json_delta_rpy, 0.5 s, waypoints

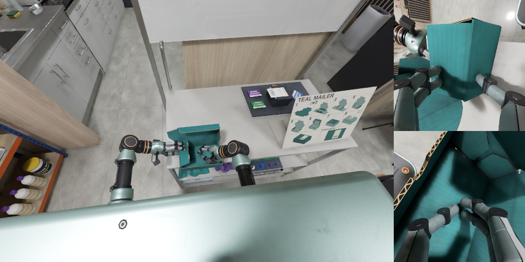R 378 -67 21, 25 58 -77, 74 40 54, 2, tips 0 -9 143, 12 10 147, -12 10 146. L 396 49 78, 1 -85 -53, 0 53 -85, 58, tips 0 37 145, 12 -39 146, -12 -37 146. Base. Head -7 60. Camera 115 -6 755, 49 -6 -87, -12 -99 0

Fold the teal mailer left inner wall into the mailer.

{"right": {"position": {"x": -2.9, "y": -0.5, "z": -8.3}, "rotation": {"roll": -0.3, "pitch": 0.6, "yaw": 0.1}, "grip": 0.18, "thumb": {"thumb_x": 0.0, "thumb_y": -21.0, "thumb_z": 7.0}, "index": {"index_x": 0.0, "index_y": -0.1, "index_z": 0.1}, "middle": {"middle_x": 0.0, "middle_y": -0.1, "middle_z": 0.0}}, "left": {"position": {"x": 0.1, "y": -10.3, "z": -27.9}, "rotation": {"roll": 12.8, "pitch": 0.3, "yaw": 0.1}, "grip": 0.41, "thumb": {"thumb_x": 0.0, "thumb_y": -5.1, "thumb_z": -1.0}, "index": {"index_x": 0.0, "index_y": 4.5, "index_z": -0.1}, "middle": {"middle_x": 0.0, "middle_y": 2.3, "middle_z": 0.1}}}
